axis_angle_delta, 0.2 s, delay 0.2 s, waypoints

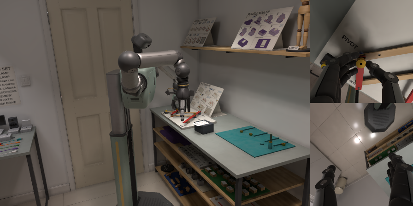R 379 -346 374, 0 -1 -100, 0 100 -1, 126, tips 0 -75 145, 23 74 147, 0 74 147, -23 74 147. L 211 718 75, 0 0 -100, 94 -35 0, 20, tips 0 19 145, 23 -14 146, 0 -19 147, -23 -15 146. Base. Camera 504 -1627 800, -21 94 -27, 98 20 -5

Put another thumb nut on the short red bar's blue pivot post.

right position: 0.0 0.0 0.0; rotation: 0.98 0.10 -0.16 0.4
left position: -0.1 0.1 0.0; rotation: -0.01 -0.01 -1.00 29.7; gripper: 1.8; index: 0.0 0.1 0.0; ring: 0.0 0.1 0.0
base: 0.0 0.0 0.0
